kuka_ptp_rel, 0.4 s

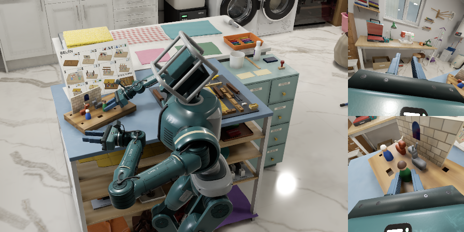R joints 83 115 -111 114 -44 5 -57, 385 -521 56, 87 8 -49, 8 -100 0, 27. L joints 83 28 -92 137 -8 -94 -92, 455 13 258, 97 -26 0, -26 -97 -1, 30. Torso joints 394. Base. Camera 319 1364 1225, -13 -82 -55, -99 16 0

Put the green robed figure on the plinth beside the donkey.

R: PTP_REL {A1 1.82, A2 0.06, A3 -1.43, A4 -0.54, A5 0.03, A6 0.83, A7 -0.82}
R: GRIP(0.4)
L: PTP_REL {A1 0.00, A2 -0.05, A3 0.00, A4 -0.05, A5 0.02, A6 0.01, A7 -0.01}
